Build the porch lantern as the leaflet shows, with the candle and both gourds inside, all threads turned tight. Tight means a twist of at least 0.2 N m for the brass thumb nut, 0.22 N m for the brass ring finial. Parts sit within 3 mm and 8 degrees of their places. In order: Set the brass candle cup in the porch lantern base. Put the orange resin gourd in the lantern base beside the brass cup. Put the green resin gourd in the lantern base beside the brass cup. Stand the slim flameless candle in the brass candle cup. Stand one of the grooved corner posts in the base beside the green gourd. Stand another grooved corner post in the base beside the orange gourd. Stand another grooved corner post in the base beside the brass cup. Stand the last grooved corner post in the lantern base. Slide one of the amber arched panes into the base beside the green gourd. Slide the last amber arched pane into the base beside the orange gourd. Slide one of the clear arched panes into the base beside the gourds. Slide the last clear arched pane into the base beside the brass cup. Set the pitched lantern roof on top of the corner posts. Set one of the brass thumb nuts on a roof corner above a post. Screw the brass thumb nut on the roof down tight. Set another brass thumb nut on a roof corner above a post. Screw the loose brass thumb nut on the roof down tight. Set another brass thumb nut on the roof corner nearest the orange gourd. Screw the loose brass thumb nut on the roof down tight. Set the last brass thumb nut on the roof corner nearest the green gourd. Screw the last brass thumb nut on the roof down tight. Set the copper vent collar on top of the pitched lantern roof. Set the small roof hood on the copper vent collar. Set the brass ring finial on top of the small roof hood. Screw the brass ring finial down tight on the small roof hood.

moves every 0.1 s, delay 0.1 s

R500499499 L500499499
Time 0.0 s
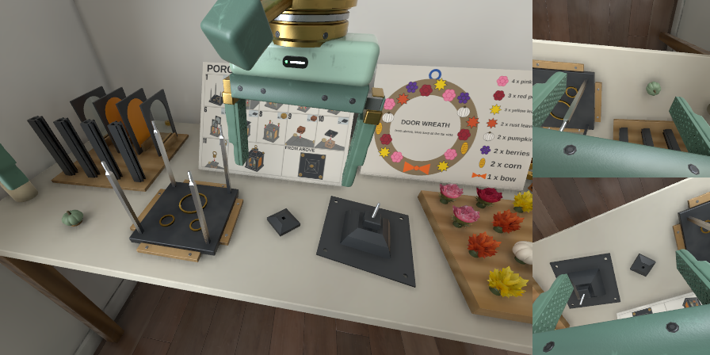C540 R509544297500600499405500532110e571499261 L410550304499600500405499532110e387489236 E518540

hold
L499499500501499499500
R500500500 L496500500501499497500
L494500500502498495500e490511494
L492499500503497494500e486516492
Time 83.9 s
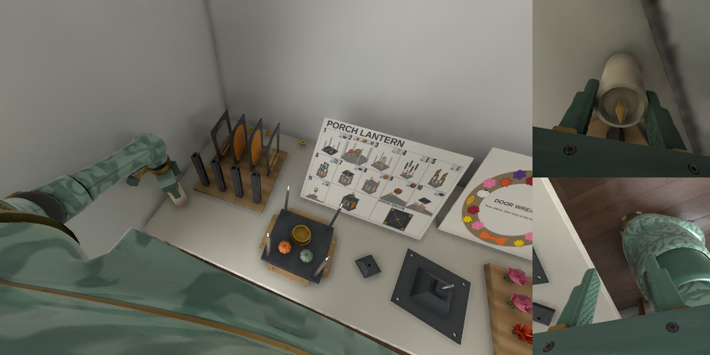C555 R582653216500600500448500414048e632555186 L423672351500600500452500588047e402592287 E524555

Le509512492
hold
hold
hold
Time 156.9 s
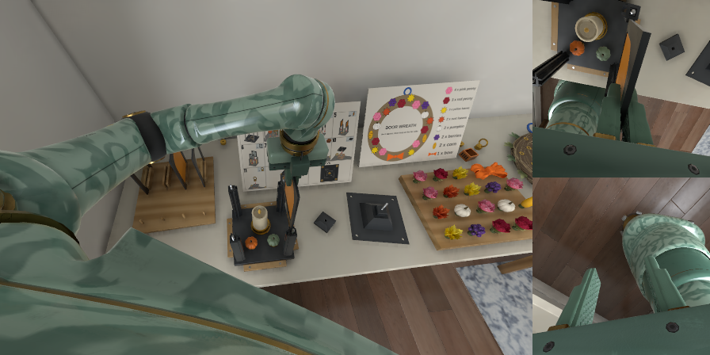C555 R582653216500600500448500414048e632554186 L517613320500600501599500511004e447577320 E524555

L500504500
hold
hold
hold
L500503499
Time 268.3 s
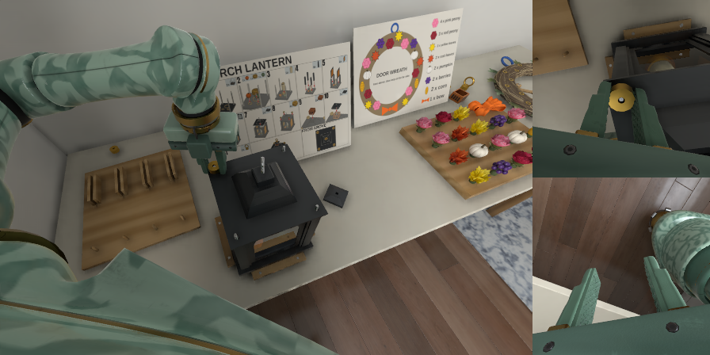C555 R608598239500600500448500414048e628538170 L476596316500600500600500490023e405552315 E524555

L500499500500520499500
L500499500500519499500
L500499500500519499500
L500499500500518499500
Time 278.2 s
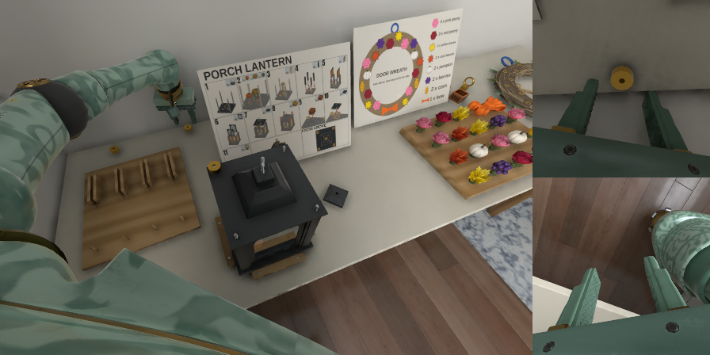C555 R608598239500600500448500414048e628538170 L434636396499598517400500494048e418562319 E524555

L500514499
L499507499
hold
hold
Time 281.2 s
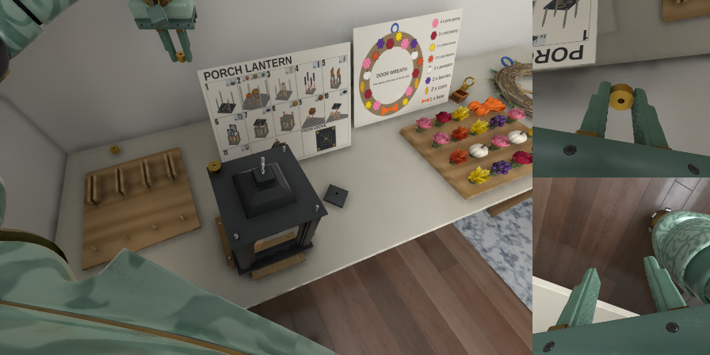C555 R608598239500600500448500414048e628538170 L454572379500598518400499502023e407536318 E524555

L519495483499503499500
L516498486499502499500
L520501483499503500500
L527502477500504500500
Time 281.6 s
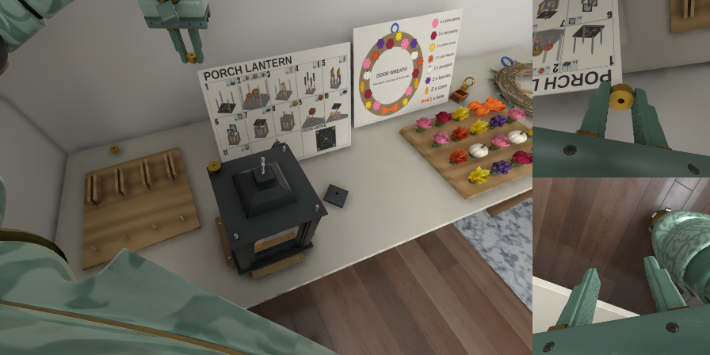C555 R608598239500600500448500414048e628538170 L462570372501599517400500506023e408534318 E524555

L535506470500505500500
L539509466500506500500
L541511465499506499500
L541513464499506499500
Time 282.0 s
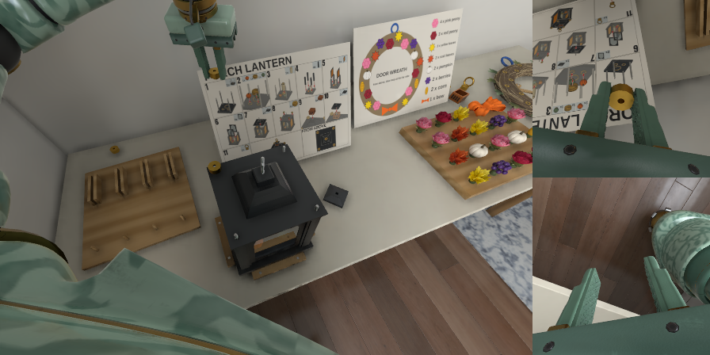C555 R608598239500600500448500414048e628538170 L477573360502598517401499514023e411534320 E524555

L541514465499506500500
L541514465500506500500
L541514465500506499500
L540513465500506499500
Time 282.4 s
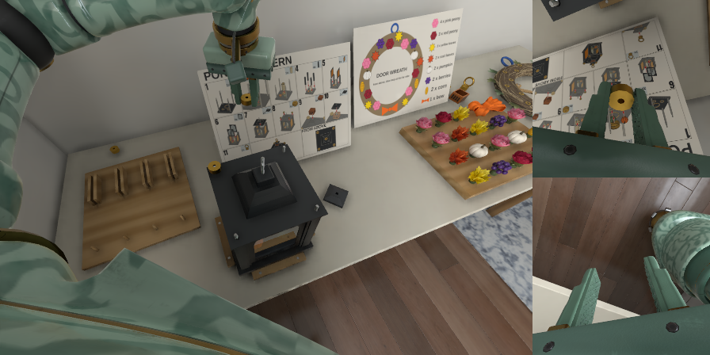C555 R608598239500600500448500414048e628538170 L494579345503598517402499522023e420535324 E524555

L537513467499506499500
L534511471499505499500
L524508479500504500500
L516505486
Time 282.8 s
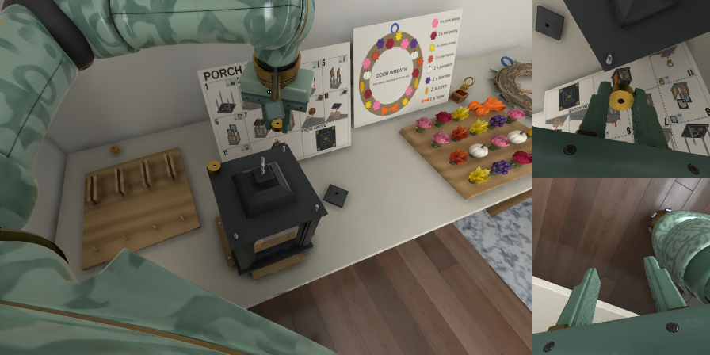C555 R608598239500600500448500414048e628538170 L509584333505599516404500529023e433536327 E524555

L507502493
L502500498
hold
hold
hold
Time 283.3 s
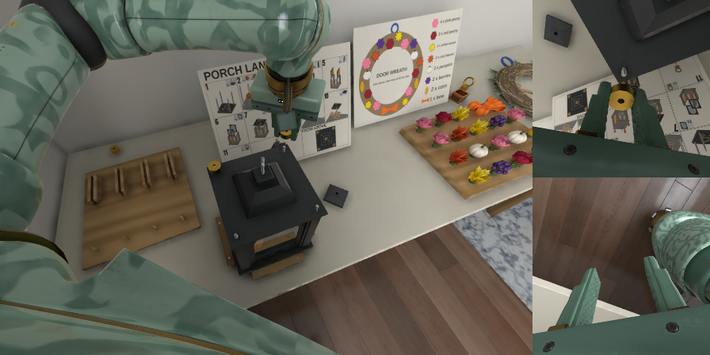C555 R608598239500600500448500414048e628538170 L512585330505599516405500530023e438536328 E524555

L499501500
L499503499
L499505499
L500505499
L499506499
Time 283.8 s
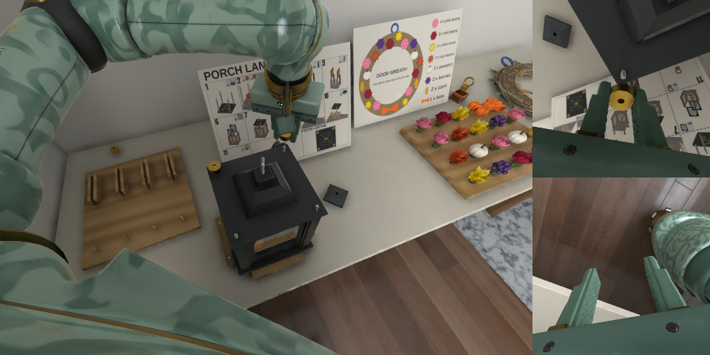C555 R608598239500600500448500414048e628538170 L512586330505599516405500530023e437537328 E524555

L499506499
L499505499
L500505499
L500505499
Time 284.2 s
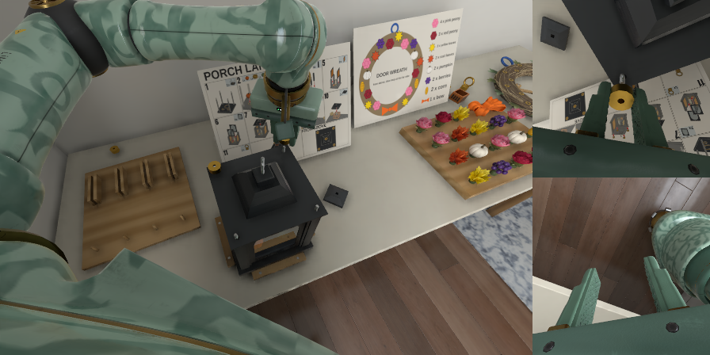C555 R608598239500600500448500414048e628538170 L511589330505599516405500530023e437539328 E524555

L499505499
L499505499
L499506499
L500506500
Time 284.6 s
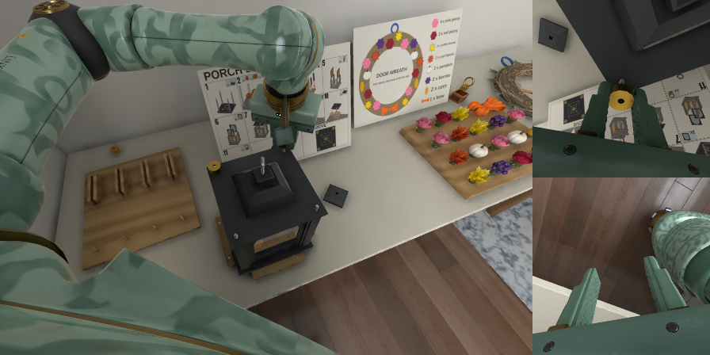C555 R608598239500600500448500414048e628538170 L511592330505599516405500530023e437540328 E524555

L500505500
L500505500
L500505499
L500504499
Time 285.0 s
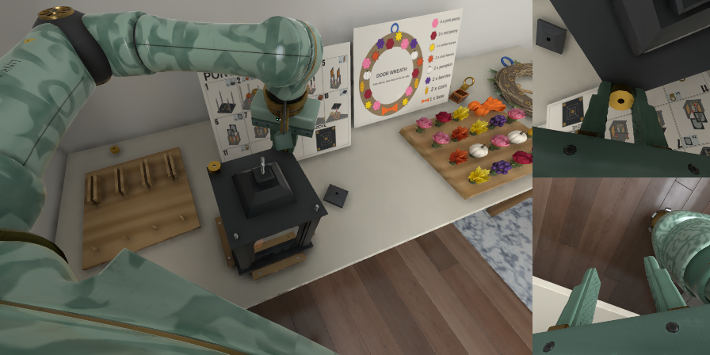C555 R608598239500600500448500414048e628538170 L511594330505599516405500530023e437542327 E524555

hold
hold
L500500500
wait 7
L500500500500500500513
hold
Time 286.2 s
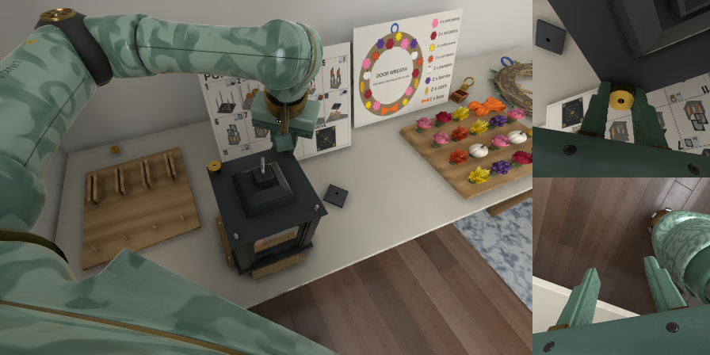C555 R608598240500600500448500414048e628538170 L511595330505599516405500530023e437542327 E524555

hold
L499500499498500500500
L499500499495500501500
L499500500492500502500
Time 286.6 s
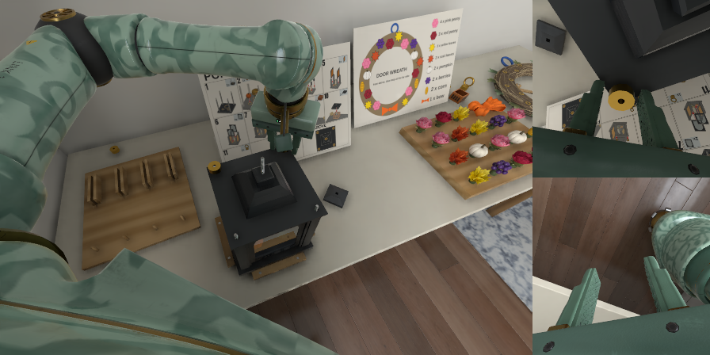C555 R608598239500600500448500414048e628538170 L511595330505599516405500530036e437543327 E524555

L500500500490501502500
L500500500491500502500
L500500499493500502500
L499499499
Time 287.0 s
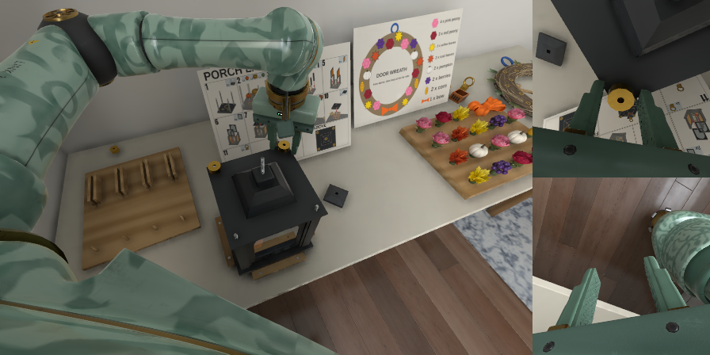C555 R608598239500600500448500414048e628538170 L511595330502600503405501531036e438542328 E524555

hold
L500499500500500500500
L500500500500500500476
hold
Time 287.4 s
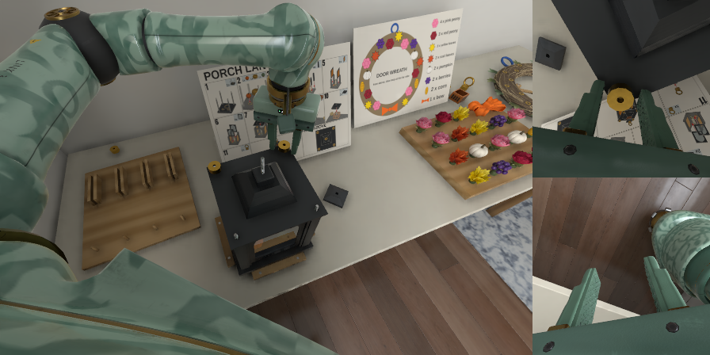C555 R608598240500600500448500414048e628538170 L511595330501600500405501531036e439542328 E524555

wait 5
L499501500
hold
hold
L500500500
hold
hold
hold
L499500500500514500504
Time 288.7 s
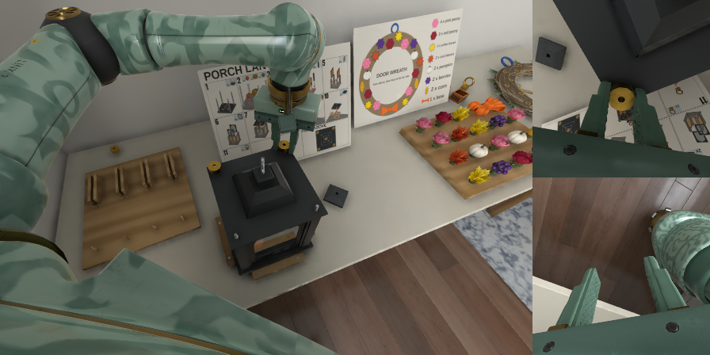C555 R608598240500600500448500414048e628538170 L511595330501600500405501531023e439542328 E524555

L499501500500530500500
L499501500500543500500
L499501500500551499500
L499501500500555499500e501518498
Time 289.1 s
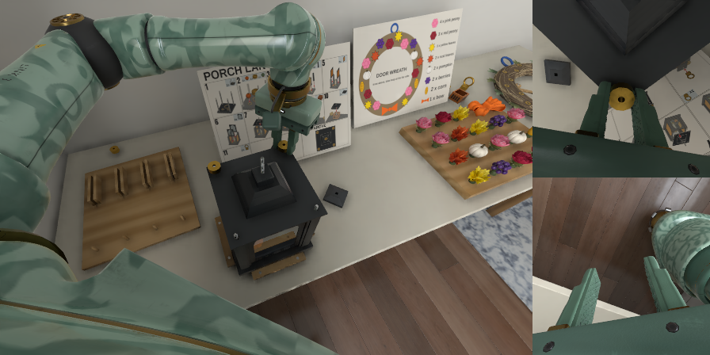C555 R608598240500600500448500414048e628538170 L511595330500600499422501563023e439544328 E524555

L499501500500555499500
L499501500500555499500
L499501500500555499500e502518497
L499501501500555499500
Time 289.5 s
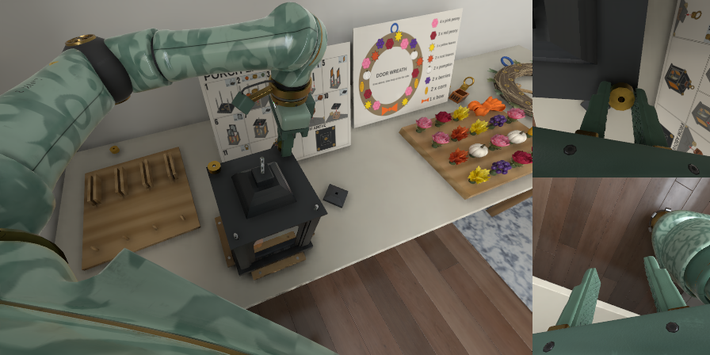C555 R608598240500600500448500414048e628538170 L511595330500600499491501600023e440551327 E524555

L499501501500556499500
L499501501500555499500e503518495
L499501501500555499500
L499501501500555499500
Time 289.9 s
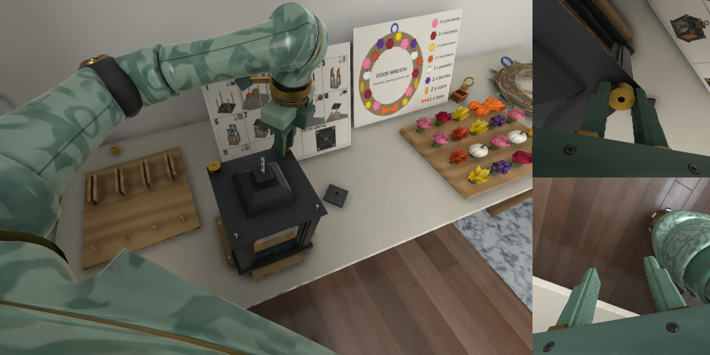C555 R608598240500600500448500414048e628538170 L511595329499600500557501582023e442557326 E524555

L499501501500555499500
L499501501500556499500e501508498
L499501502500555498500e499504499
L499501502500555498500e499503499
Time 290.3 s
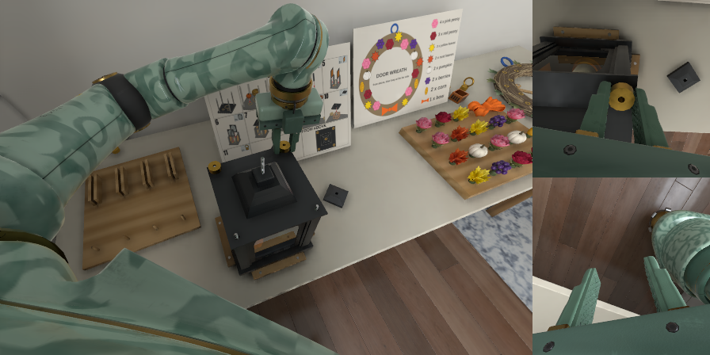C555 R608598240500600500448500414048e628538170 L511595329499600500600501507023e443562324 E524555

L500501501501556499500e499502499
L500501501501556499500e499502500
L500501501501555498500e498501500
L500501501500555498500e498502499
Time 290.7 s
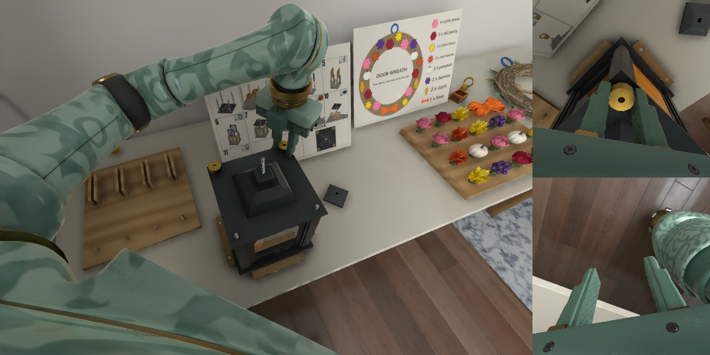C555 R608598240500600500448500414048e629538170 L511595329499600500574501433023e443562324 E524555

L500501501500555499500e499503499
L500501501500555499500e499502499
L500501500500555499500
L500501500500556499500
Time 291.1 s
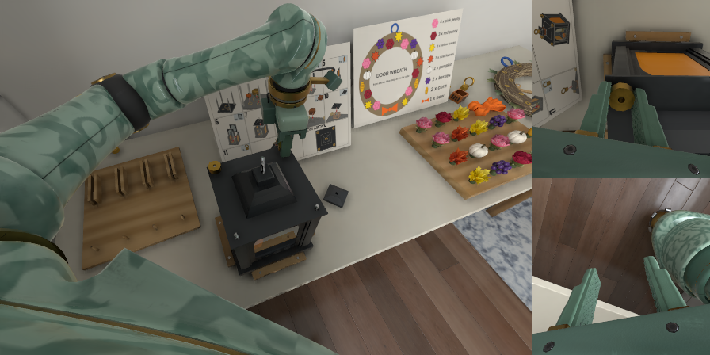C555 R608598240500600500448500414048e628538170 L511595330500600501504501400023e443563324 E524555

L500501500500554499500
L500501500500543498500
L500501500499530499513
L500501500500516499500
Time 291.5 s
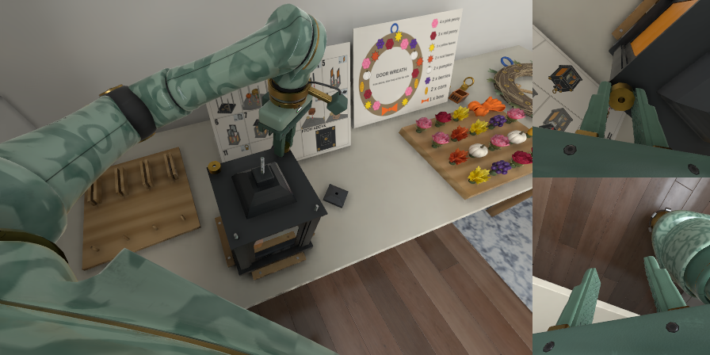C555 R608598240500600500448500414048e628538170 L511595330500600501436501423023e444567322 E524555

L500500499500506499500
hold
L500499499500498500500
L500500500500485500500
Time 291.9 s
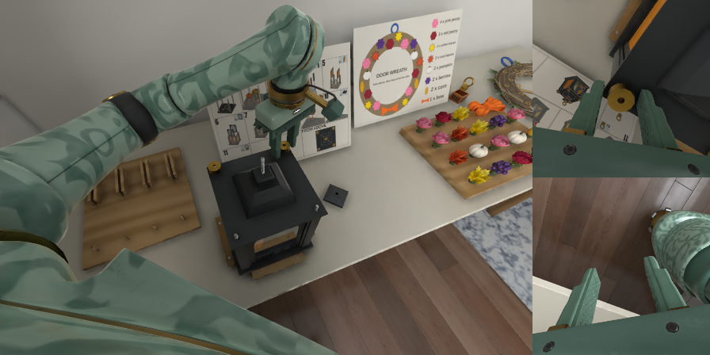C555 R608598240500600500448500414048e628538170 L511596330501600500426501433036e444569322 E524555

L500500500500471501500
L500499500500458501500e497489505
L500499500500450501500
L500499500500447500500
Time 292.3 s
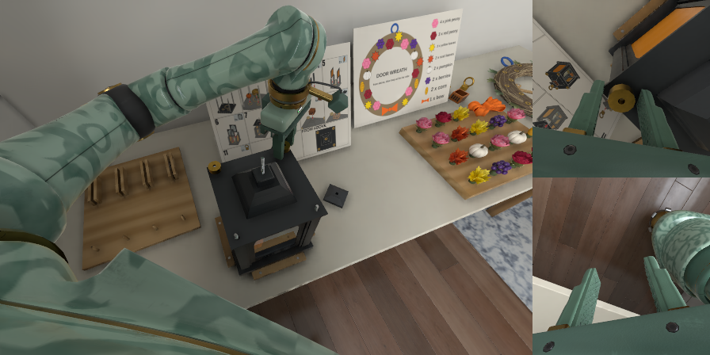C555 R608598240500600500448500414048e628538170 L511596330500600501447500415036e444566323 E524555

L500499501500445500500
L499499500500445500500
L499500500500446501500e496485504
L500500500500446501500
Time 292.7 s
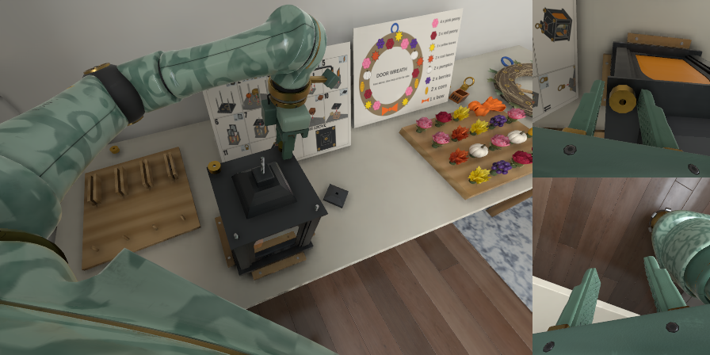C555 R608598239500600500448500414048e628538170 L511595330500600501532501405036e441558325 E524555

L500499500500446500500
L500499500500446500500
L499499499499446500500
L499499499499445501500e499487502
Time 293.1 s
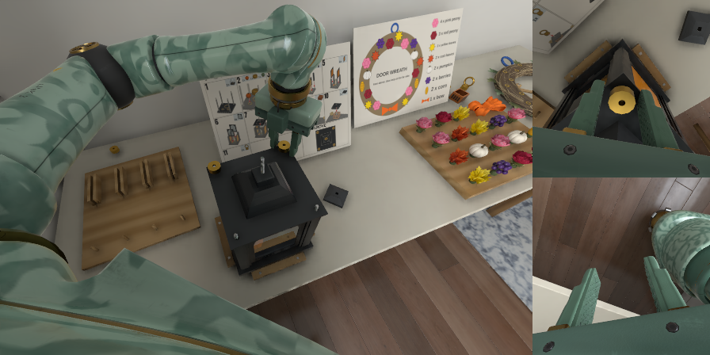C555 R608598239500600500448500414048e628538170 L511595330500600501589501455036e440551327 E524555

L500499499500446501500
L500500500500446501500
L500500500500445501500
L500500500500445500500
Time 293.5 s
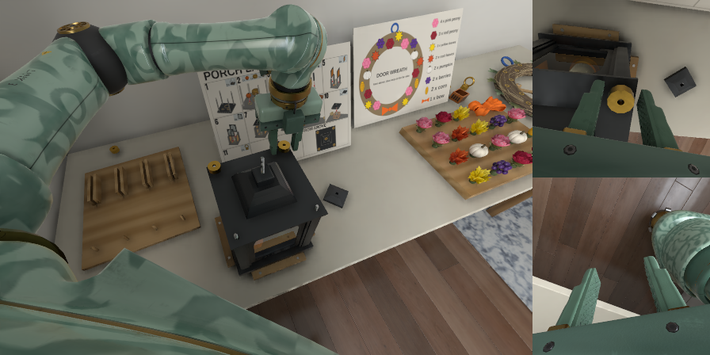C555 R608598239500600500448500414048e628538170 L511595330499600500595501533036e440545327 E524555

L500499500500446500500
L499499500500446500500
L500499499499446501500
L500499499499445501500
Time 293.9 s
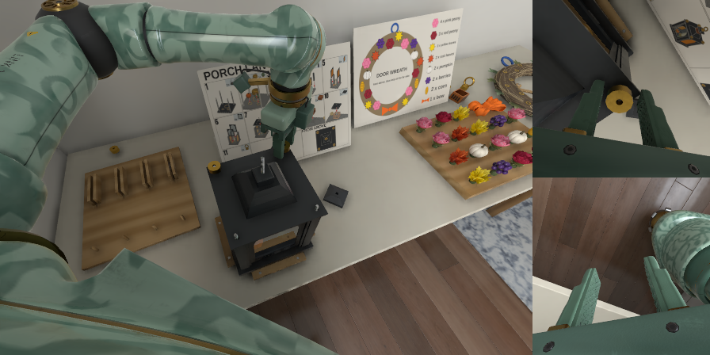C555 R608598239500600500448500414048e628538170 L511595330500600500552500585036e439539328 E524555

L500499500500445501500
L500499500500446500500
L500500500500446500500
L499500500500445500500
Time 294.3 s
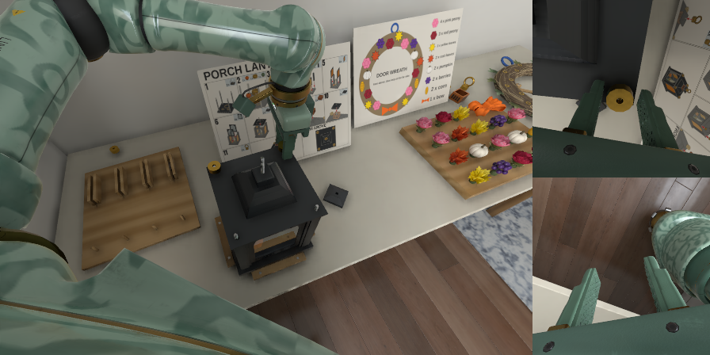C555 R608598239500600500448500414048e628538170 L511595330500600500466500594036e440532328 E524555

L499499500500445501500
L500499499499445500500
L500499499499448500500
L500499500500458500500
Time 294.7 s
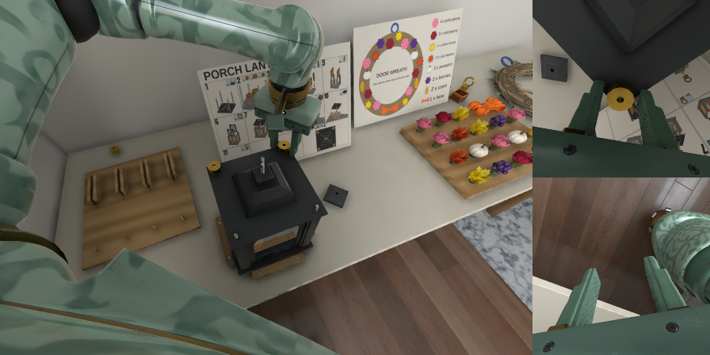C555 R608598239500600500448500414048e628538170 L511595330500600500414500550036e441526327 E524555

L500500500500470500500e502494499
L500500499500485500500
L499500500500495500500
L499499500
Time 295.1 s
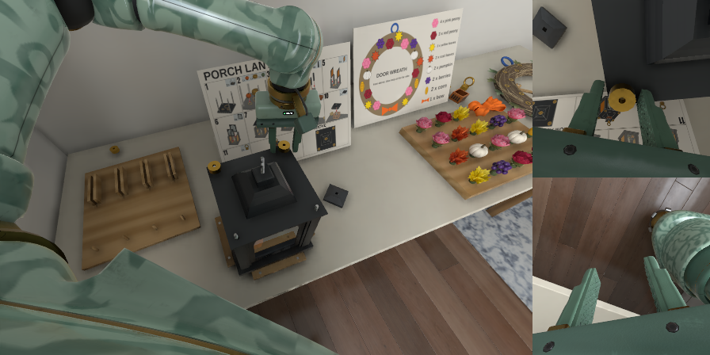C555 R608598239500600500448500414048e628538170 L511596330501600500400501498036e441523327 E524555

hold
L500499499500500500483
L500499499
L500499499500503500500
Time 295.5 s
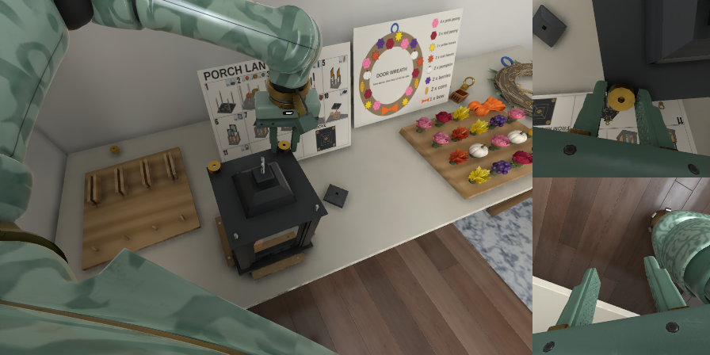C555 R608598239500600500448500414048e628538170 L511595330501600500400501496031e441523327 E524555

L500498498500515500500
L500498498500529500494
L500498498500541500500
L500498498500550499500
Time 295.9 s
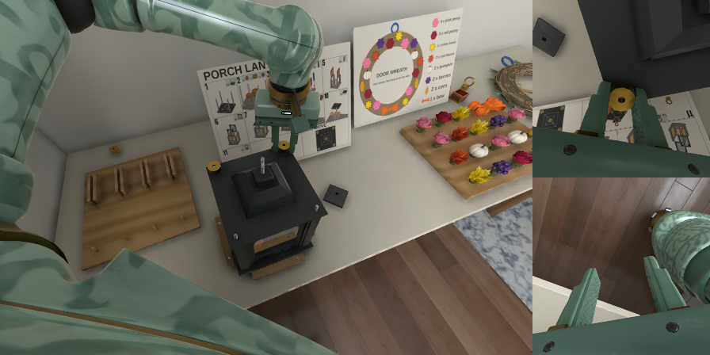C555 R608598239500600500448500414048e628538170 L511595329500600500401500517023e441524326 E524555

L500498498500555499500
L499499498500556499500
L499499499500555499500
L499499499500555499500
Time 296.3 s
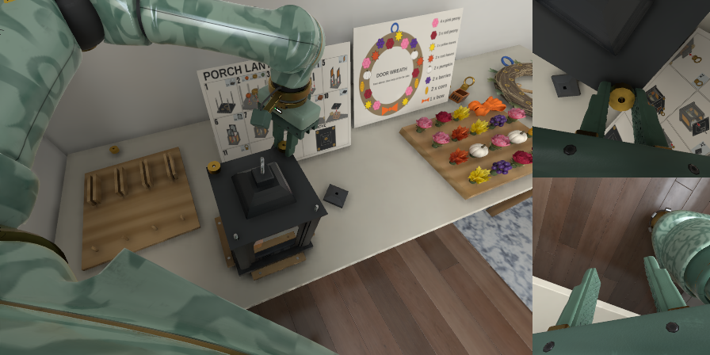C555 R608598239500600500448500414048e628538170 L511595329500600500439500580023e440530327 E524555

L499499499500555499500
L499499499500555499500
L499499500500555499500
L499499500500554499500
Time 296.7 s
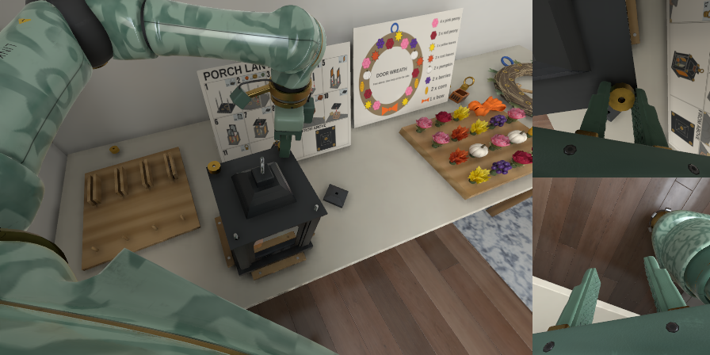C555 R608598239500600500448500414048e628538170 L511596329500600499514501599023e440536328 E524555

L499499500500554499500e500517499
L499499501500555499500
L499499501501555499500
L499499501501554499500
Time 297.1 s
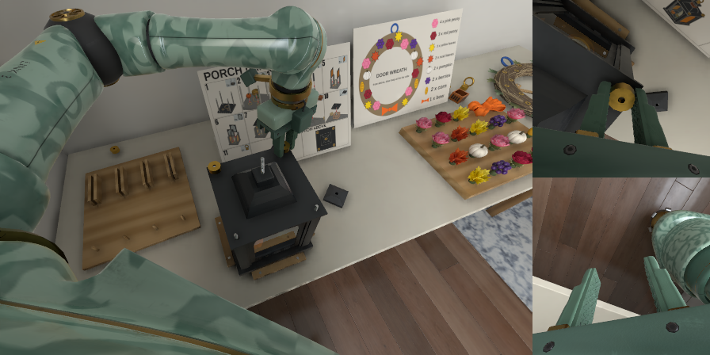C555 R608598240500600500448500414048e628538170 L511596329499600499581501559023e440543328 E524555

L499499501501554499500
L500499501501554499500
L500499501501555499500e502518498
L500499501500555499500
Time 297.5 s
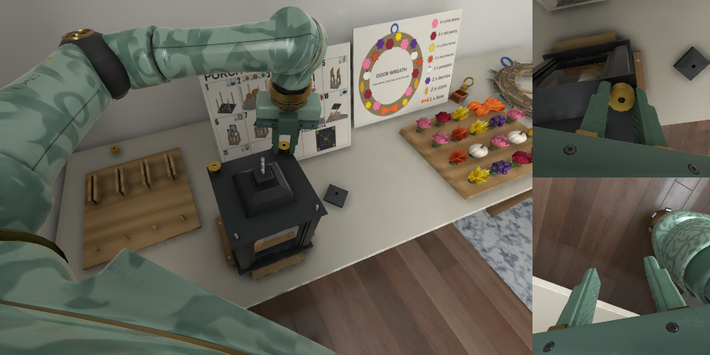C555 R608598240500600500448500414048e628538170 L511596329499600500600501495023e440549327 E524555

L501499501500555498500
L501499501500555498500
L501499501500554498500
L501499501500555498500e504521494
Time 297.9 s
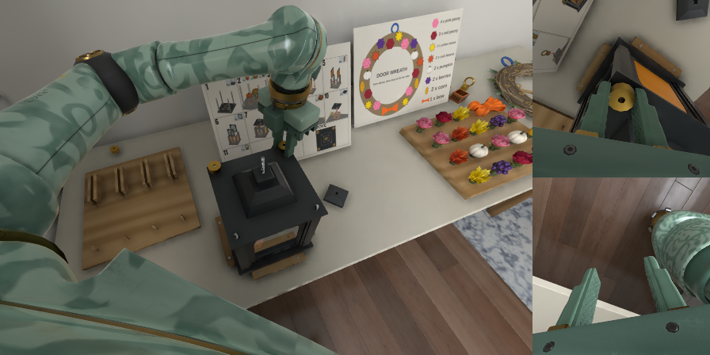C555 R608597239500600500448500414048e628538170 L511596329499600500558501419023e441556326 E524555

L501499500500555498500
L502499500500554498500
L502499499500554498500
L501499499500553499500
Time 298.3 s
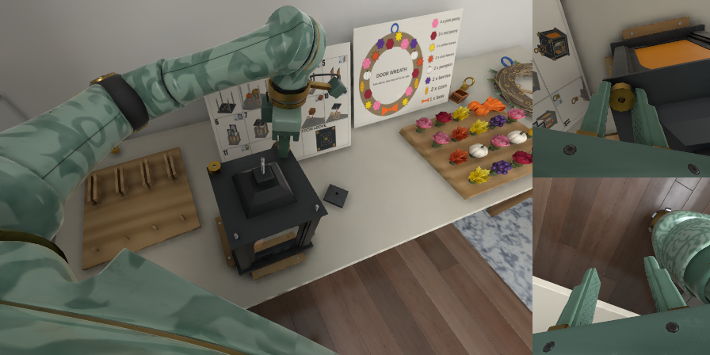C555 R608598240500600500448500414048e628538170 L511596330500600501493501400023e443563324 E524555

L501499499500543499500
L501499499500530499513e505512495
L501499498500516499500
hold
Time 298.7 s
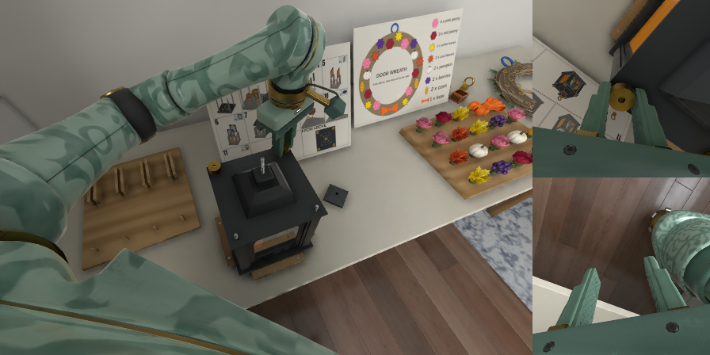C555 R608598240500600500448500414048e628538170 L511596330500600501429500430032e444568322 E524555

hold
L500500500500498500500
L500500500500486500500
L500499500500471500500
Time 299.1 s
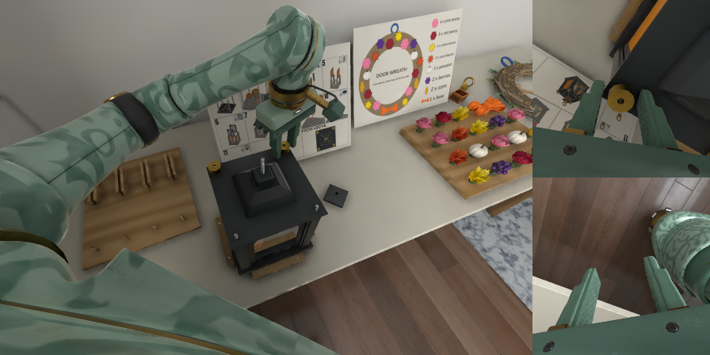C555 R608598240500600500448500414048e628538170 L511596329500600500426501433036e445569321 E524555

L500499499500457500500
L500499500500450501500
L500499500500446501500e495485506
L500499500500445500500
